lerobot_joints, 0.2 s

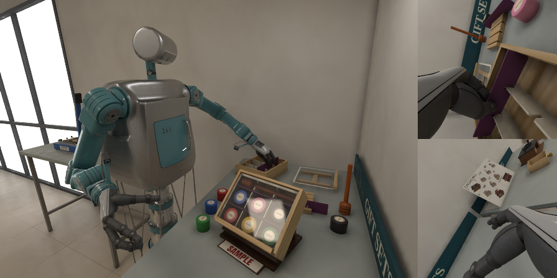R joints -34 3 34 142 32 -36 88, 349 -387 208, 90 41 -17, 35 -90 -27, 96, tips 15 -12 123, 21 106 124, 4 106 125. L joints 0 69 -27 119 10 -46 29, 426 394 67, 26 39 -88, -91 41 -9, 0, tips 15 -41 124, 21 -53 125, 4 -52 125. Torso joints 402. Base. Camera 694 -676 499, -49 83 -26, 87 50 -5
{"right_j1.pos": -34.2, "right_j2.pos": 3.3, "right_j3.pos": 33.6, "right_j4.pos": 141.7, "right_j5.pos": 32.0, "right_j6.pos": -36.0, "right_j7.pos": 88.4, "right_grip.pos": 100, "right_thumb_x.pos": 15.0, "right_thumb_y.pos": -12.0, "right_thumb_z.pos": 123.1, "right_index_x.pos": 21.2, "right_index_y.pos": 105.6, "right_index_z.pos": 124.3, "right_middle_x.pos": 4.0, "right_middle_y.pos": 106.3, "right_middle_z.pos": 125.3, "left_j1.pos": -0.1, "left_j2.pos": 69.1, "left_j3.pos": -26.7, "left_j4.pos": 119.2, "left_j5.pos": 10.1, "left_j6.pos": -46.0, "left_j7.pos": 29.5, "left_grip.pos": 0, "left_thumb_x.pos": 15.1, "left_thumb_y.pos": -40.8, "left_thumb_z.pos": 123.6, "left_index_x.pos": 20.6, "left_index_y.pos": -52.8, "left_index_z.pos": 125.0, "left_middle_x.pos": 4.1, "left_middle_y.pos": -52.2, "left_middle_z.pos": 125.2, "t1.pos": 401.9, "forward.pos": 0.0, "left.pos": 0.0, "turn_left.pos": 0.0}

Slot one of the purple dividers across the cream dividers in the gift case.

{"right_j1.pos": -34.2, "right_j2.pos": 3.3, "right_j3.pos": 33.6, "right_j4.pos": 141.7, "right_j5.pos": 32.0, "right_j6.pos": -36.0, "right_j7.pos": 88.4, "right_grip.pos": 100, "right_thumb_x.pos": 15.0, "right_thumb_y.pos": -12.0, "right_thumb_z.pos": 123.1, "right_index_x.pos": 21.2, "right_index_y.pos": 105.6, "right_index_z.pos": 124.3, "right_middle_x.pos": 4.0, "right_middle_y.pos": 106.3, "right_middle_z.pos": 125.3, "left_j1.pos": -0.4, "left_j2.pos": 66.7, "left_j3.pos": -27.4, "left_j4.pos": 116.8, "left_j5.pos": 7.8, "left_j6.pos": -44.6, "left_j7.pos": 29.1, "left_grip.pos": 1, "left_thumb_x.pos": 17.5, "left_thumb_y.pos": -68.0, "left_thumb_z.pos": 110.5, "left_index_x.pos": 19.4, "left_index_y.pos": -34.0, "left_index_z.pos": 115.9, "left_middle_x.pos": 5.3, "left_middle_y.pos": -42.0, "left_middle_z.pos": 120.2, "t1.pos": 401.9, "forward.pos": 0.0, "left.pos": 0.1, "turn_left.pos": 0.0}
